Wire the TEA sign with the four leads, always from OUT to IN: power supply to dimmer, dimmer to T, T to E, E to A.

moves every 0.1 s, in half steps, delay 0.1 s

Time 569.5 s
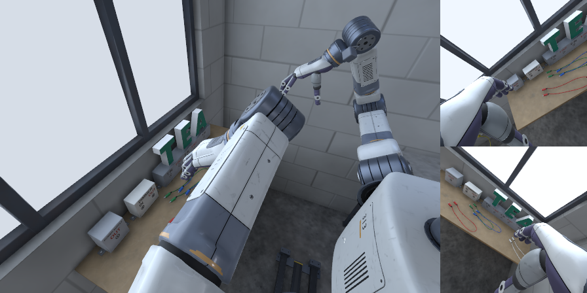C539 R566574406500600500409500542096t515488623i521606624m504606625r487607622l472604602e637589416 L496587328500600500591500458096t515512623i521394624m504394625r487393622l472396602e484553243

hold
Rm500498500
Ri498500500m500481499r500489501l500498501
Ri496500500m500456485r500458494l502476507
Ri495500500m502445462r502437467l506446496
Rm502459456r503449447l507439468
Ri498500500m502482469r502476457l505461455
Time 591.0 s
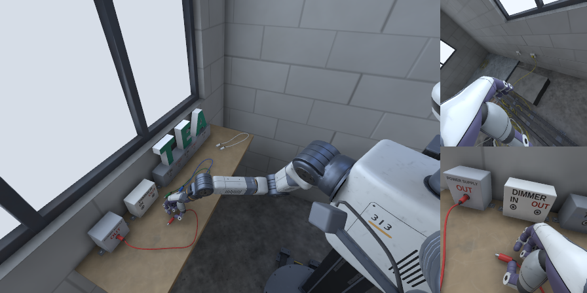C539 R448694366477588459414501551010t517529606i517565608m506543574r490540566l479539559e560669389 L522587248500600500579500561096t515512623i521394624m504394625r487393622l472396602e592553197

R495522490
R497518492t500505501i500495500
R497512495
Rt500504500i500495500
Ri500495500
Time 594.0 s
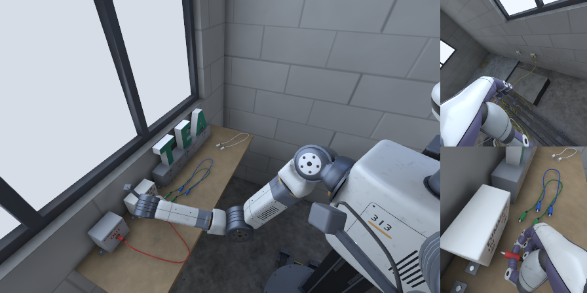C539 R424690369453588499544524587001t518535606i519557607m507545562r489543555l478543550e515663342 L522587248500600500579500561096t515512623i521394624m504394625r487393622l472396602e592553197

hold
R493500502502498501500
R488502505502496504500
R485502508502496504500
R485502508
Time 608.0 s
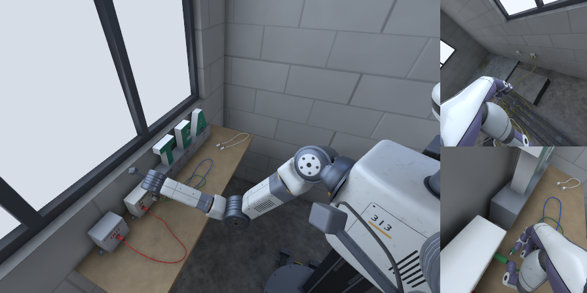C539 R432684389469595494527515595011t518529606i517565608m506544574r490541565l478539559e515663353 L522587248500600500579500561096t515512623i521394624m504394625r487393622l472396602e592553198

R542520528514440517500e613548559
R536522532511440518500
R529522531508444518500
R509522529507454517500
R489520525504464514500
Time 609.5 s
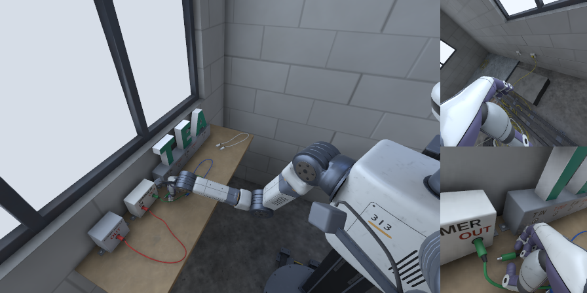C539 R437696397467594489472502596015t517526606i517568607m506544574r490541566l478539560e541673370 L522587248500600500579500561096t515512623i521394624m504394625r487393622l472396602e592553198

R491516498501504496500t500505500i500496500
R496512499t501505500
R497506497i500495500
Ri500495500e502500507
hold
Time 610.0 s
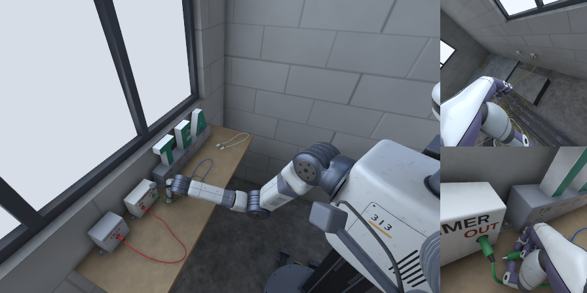C539 R436699396470595491475502597009t518530606i518564607m506544574r490541566l478539560e537672368 L522587248500600500579500561096t515512623i521394624m504394625r487393622l472396602e592553198

Rt500502500i501495500
Rt500503500i501495500
Rt500503500
Rt500501499i500499499
Rt500504498i500496498m500500498r500500499l501500498
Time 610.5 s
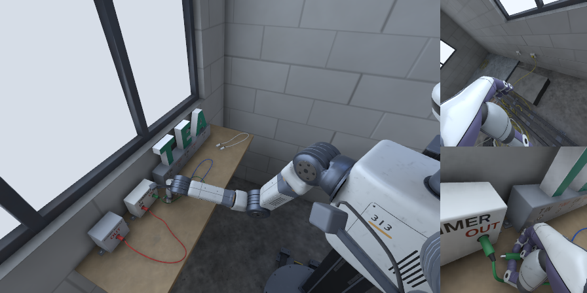C539 R436699396470595491475502597004t518532607i519559608m506544574r490541566l478539560e537672369 L522587248500600500579500561096t515512623i521394624m504394625r487393622l472396602e592553198

Rt501508496i501492496m500500497r500500497
R503492500t502515493i503486493m500500497l501500497
R506480500500502500500t502517491i503484491m500500497r500500497
R513466503497512500500t501513493i502488494m500500497r500500497l501500497
R520458507493526502500t500509496i501492496m500500497
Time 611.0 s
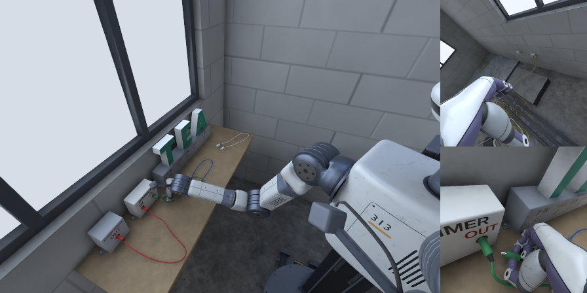C539 R437696396470595491476502597001t518535606i519556607m506544570r490540562l479539556e538673369 L522587248500600500579500561096t515512623i521394624m504394625r487393622l472396602e592553198

R528464522489542504500i500492496m500500497r500500497l500500498
R534476537486552504500t501510495i498491495m500500497l500500498
R537490549485556505500t501509495i501491495m500500497r500501497l500501498
R536496553486558507500i501492495m500500497l500501498
R531502556489556509500r500501498e484494491
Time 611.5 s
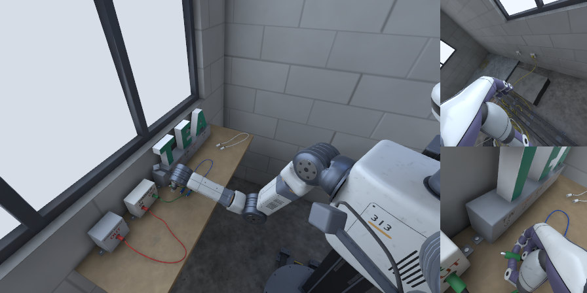C539 R444690404463593494517513598001t518534606i519556607m506544565r490541558l479540553e534672363 L522587248500600500579500561096t515512623i521394624m504394625r487393622l472396602e592553198

R521504555491550508500t500509495m500501498r500501498l500501499
R503504542495532506500l500501499
R486504525r500501499l500501499
R485504511500502500500r500502499
hold
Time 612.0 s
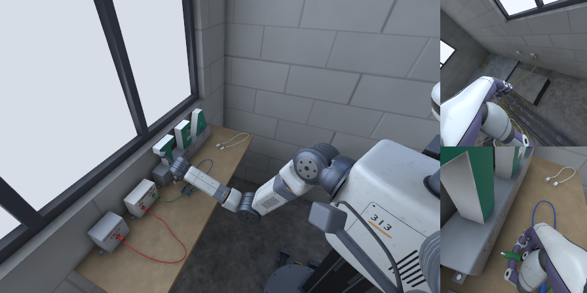C539 R446691415457590500544520588001t518534606i519557607m506545563r490542556l478541551e529670362 L522587248500600500579500561096t515512623i521394624m504394625r487393622l472396602e592553197

hold
hold
hold
hold
hold
hold
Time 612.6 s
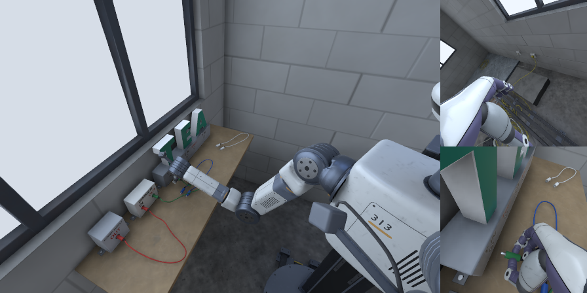C539 R446691415458591500544520588001t518534606i519557607m506545563r490543556l478541551e528670362 L522587248500600500579500561096t515512623i521394624m504394625r487393622l472396602e592553197

R497500503497504495500t499509495i502491495
R493498505495508490500
R488496505495510488500
R488498505493510486500
R489498506493510486500
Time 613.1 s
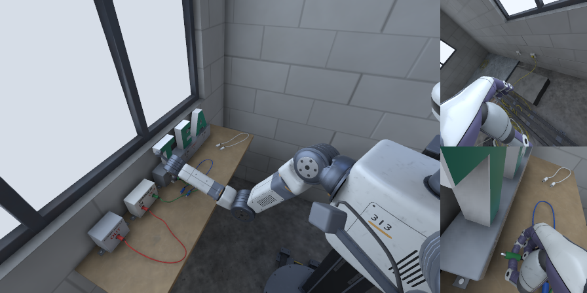C539 R444690416464593499550520584001t517534606i519557607m506545563r490543556l478541551e523667363 L522587248500600500579500561096t515512623i521394624m504394625r487393622l472396602e592553197

R492498506495508488500
R490498505
R488498505500502497500
R486500507
R486500507
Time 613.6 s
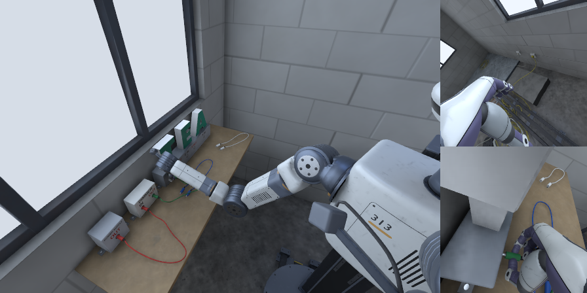C539 R442690417471596498555518581001t517534606i519557607m506545563r490543556l478541551e516662365 L522587248500600500579500561096t515512623i521394624m504394625r487393622l472396602e592553197

R490498505
Rt501510495i502489494
R496500502t502512494i502487493
Rt502514493i500487492
Rt504515491i498487491
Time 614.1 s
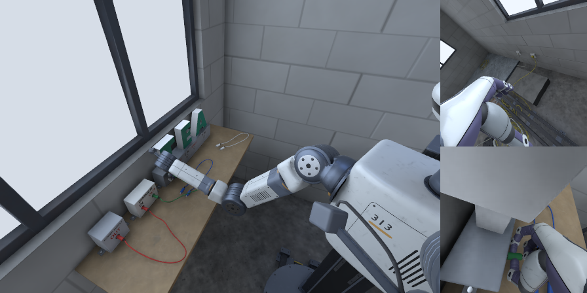C539 R441690418471596498555518581000t514535605i522556607m506545563r490543556l478541551e515661366 L522587248500600500579500561096t515512623i521394624m504394625r487393622l472396602e592553197

Rt505514492i502486490
Rt505510495i502489493m500501499r499500499l500501499
Rt504507497i502491495
Rt504509496i502490494
R495500503t504511495i503488493r500500501l501500501
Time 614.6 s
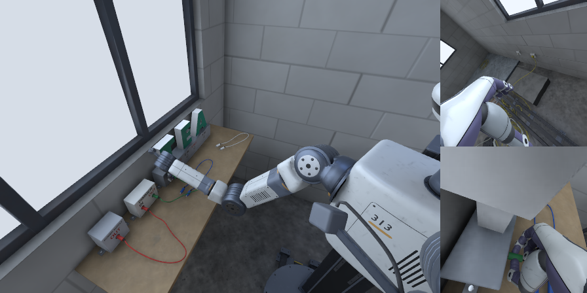C539 R440690418471596498555518581001t514535605i519556607m506546562r490543555l478542550e514661366 L522587248500600500579500561096t515512623i521394624m504394625r487393622l472396602e592553197

R490500505498498499500t504514492i503486490
R486500507t504513493i503487491
R483500507t505515492i504484489
R481502507500500500500t506518490i504482487m500499501
R481502507t507520488i505480485
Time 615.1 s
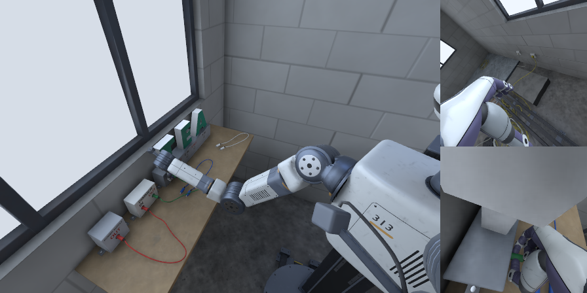C539 R439690419471596498555518582000t513536605i519556607m506546562r490543556l478542551e513659366 L522587248500600500579500561096t515512623i521394624m504394625r487393622l472396602e592553197

R479500508t507522486i505478482
R476500509t509524483i506476481
R474500509
R497504500500500500500
R498502499t512523485
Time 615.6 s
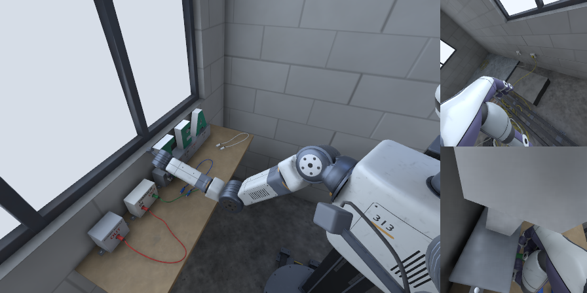C539 R438690420472596497555518581000t509538603i519557607m506545563r490543556l478542551e511658367 L523586248500600500579500561096t515512623i521394624m504394625r487393622l472396602e592553197

hold
hold
hold
hold
R494500500
R496500499502504501500
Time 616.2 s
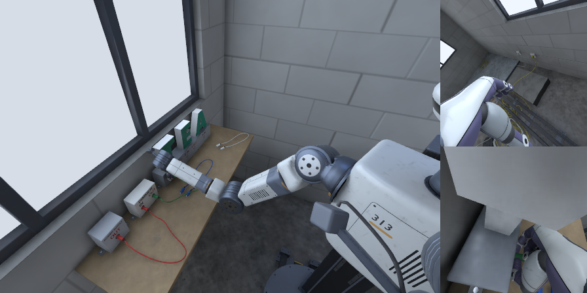C539 R438690419472596498555518581000t510538604i519557607m506545563r490543556l478542551e512659367 L522587248500600500579500561096t515512623i521394624m504394625r487393622l472396602e592553197

R494500498502510501500
R494500498500512503500
R493500496500512503500
R490500496502514504500
R486500498502516501500
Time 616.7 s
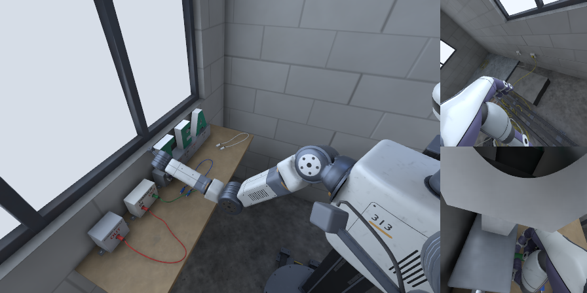C539 R438690419470595501562519576000t510538604i519557607m506545563r490543556l478542551e511658365 L522587248500600500579500561096t515512623i521394624m504394625r487393622l472396602e592553197

R482500503
R479500506500506500500
R476500506
R472500508502502501500
R476500506500502500500
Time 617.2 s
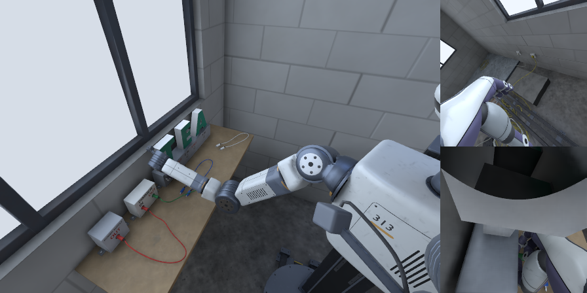C539 R437690419470595504568519571000t509539603i519557607m506545563r490543556l478542551e508655365 L523586248500600500579500561096t515512623i521394624m504394625r487393622l472396602e592553197

R497504500500500500500
R496502499
hold
hold
hold
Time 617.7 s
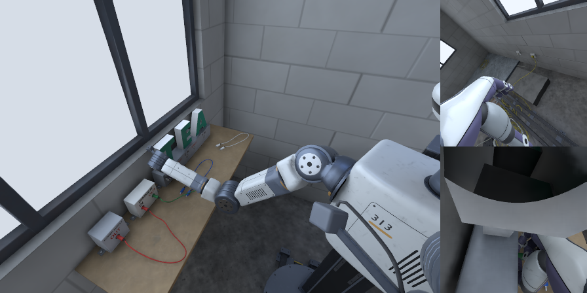C539 R437690419470595504568519571000t510539604i519557607m506545563r490543556l478542551e508656365 L522587248500600500579500561096t515512623i521394624m504394625r487393622l472396602e592553197

hold
R493502499500500500500
R495500496
R500500494t509517490i504481487
Rt503506497i501492497
Rt500499500i500501500
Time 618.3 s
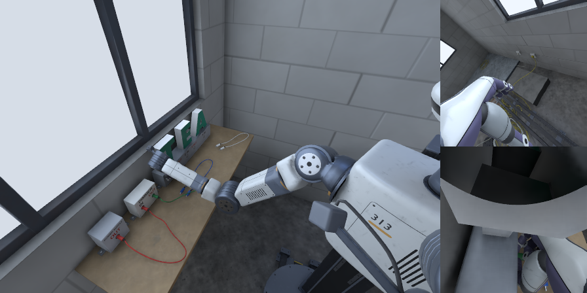C539 R437690419470595504568519571000t510538604i519557607m506545563r490543556l478542551e508656365 L522587248500600500579500561096t515512623i521394624m504394625r487393622l472396602e592553197

Rt500497500i500503500
Rt500495500i500504499
Rt504492501i499506499m500499505r500498503l501498502
Rt507492503i499505500m500498507r500499503l500499503
Rt508494503i498504500m500498507r500498506l500499504
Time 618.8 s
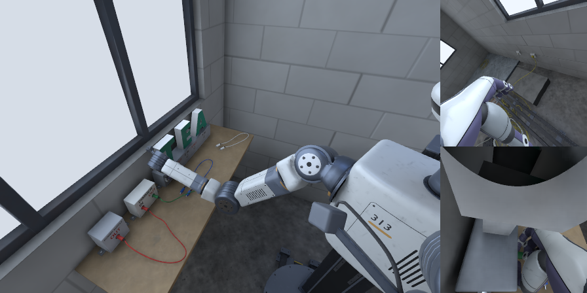C539 R437690419470595504568519571006t510533604i518564607m506544566r490542558l479541552e508656364 L522587248500600500579500561096t515512623i521394624m504394625r487393622l472396602e592553197

R500498500t509494503i499501500m500500506r500499504l500499503
R500486500t510494502i500499500m500501504l501497504
R503472500500496500500t510494502m500501503r500500502l501498503
R507464501502476501500t510495501r500500502
R510470501503454500500t509496501r500500502l500500502
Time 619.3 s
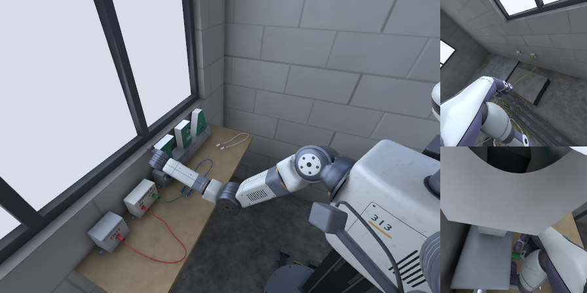C539 R439687418470595503565519573011t517528607i517565608m506543573r490541563l479538558e509657364 L522587248500600500579500561096t515512623i521394624m504394625r487393622l472396602e592553197

R514480499504442498500r500500502
R515490498504440498500t500501500r500500502l500501501
R518498495504440501500t495503499
R519500493504440501500t494503499e563530528
R518504492504440501500e563524531
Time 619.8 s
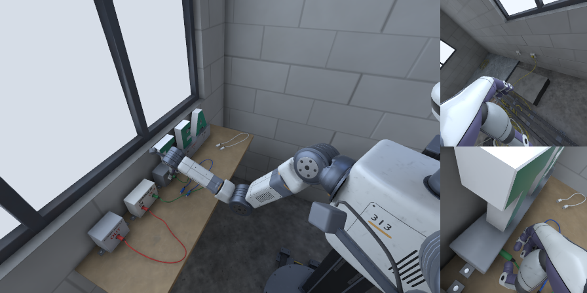C539 R442683417471595491520515597012t521527607i517565608m506543574r490541566l478539559e522665368 L522587248500600500579500561096t515512623i521394624m504394625r487393622l472396602e592553197

R515506492504440501500t498501500
R514506491503440503500t499501500
R514506491503440503500
R514508491505440504500
R514508491505438504500
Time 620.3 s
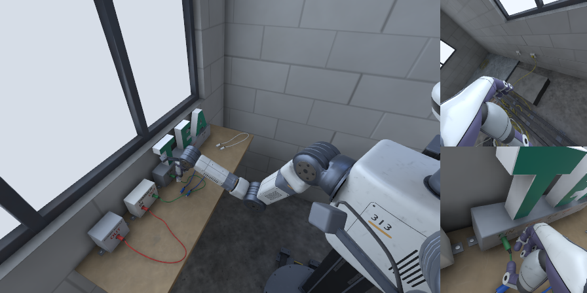C539 R446685414478596481467511594011t518529607i517565608m506543574r490541566l478539559e537670376 L522587248500600500579500561096t515512623i521394624m504394625r487393622l472396602e592553197

R512508489502438504500
R512508489502438504500
R511508491500440506500
R511508491500440506500
R509510489500440506500
